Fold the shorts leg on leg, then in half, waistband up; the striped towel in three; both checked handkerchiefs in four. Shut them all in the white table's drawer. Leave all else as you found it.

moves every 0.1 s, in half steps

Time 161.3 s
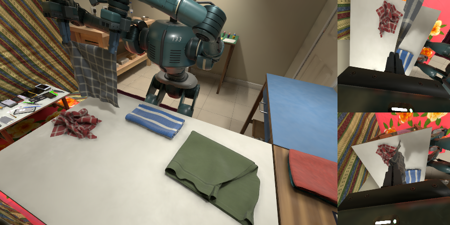C538 R404553426504596472542524588002e385541501 L457554404478596484535524591002e539522394

R501498542503500497500e500504532 L509498539506502498500
R501500546505500496500 L510500543505502496500e501490508
R503500547507498496500 L510502543505500496500
R505500545505498496500 L510502543506500498500
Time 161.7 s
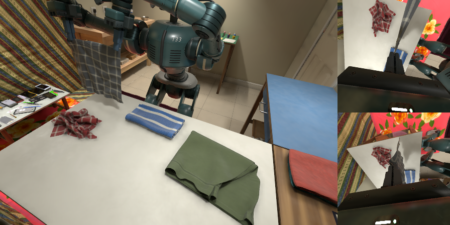C538 R405553436507597475542520589002e385542508 L459554413480597487536520591002e539520395

R508500542505500496500 L513500540506500498500
R514502542505500496500 L515500539506500498500
R517502543507498496500 L518504540507502496500
R517506545507498496500 L519506544507502496500
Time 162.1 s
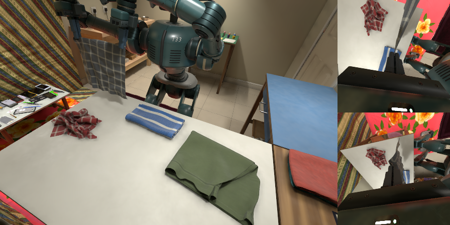C538 R408554444510597479542515590002e385545512 L462554422481598492537515592002e538520395

R517508545508500497500 L519508544507502496500
R517512545508500497500 L519512544507500496500
R516514541509498497500 L518516540507500496500e502498499
R514516535509498497500 L516516535508502497500e504500499
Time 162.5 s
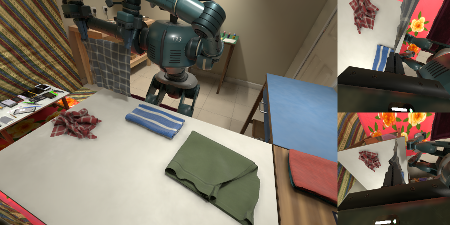C538 R412556453512598484541509591002e385548517 L466557431483599496538510592002e538520395

R511516526508498497500 L512516523508502497500
R508516516508500497500 L509518514509502495500
R501520504509500497500 L501520504509500495500
R496524493511498494500 L497524492509500495500
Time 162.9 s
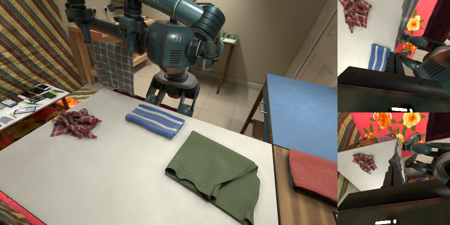C538 R413560456514598490541503591002e385550518 L467561433486599503539503592002e538522394

R492526484511498494500 L494526483511502496500
R491526480509498497500 L493526479511502496500
R490528478509498497500e498494488 L492526477509502495500
R489526479509498497500e498492488 L490526476507502496500
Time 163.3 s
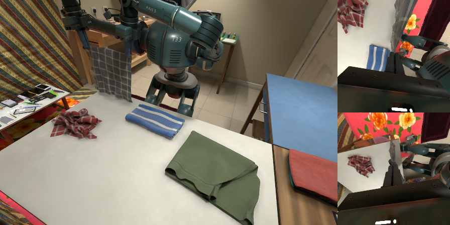C538 R411566452518598497539495592002e385549516 L465566429489599510540495591002e537527391

R488524477508498497500 L490524476507502496500
R489524474508498497500 L491524473508500497500
R488522472508500497500 L490524472508500497500
R487522473506500498500 L488522470506500498500
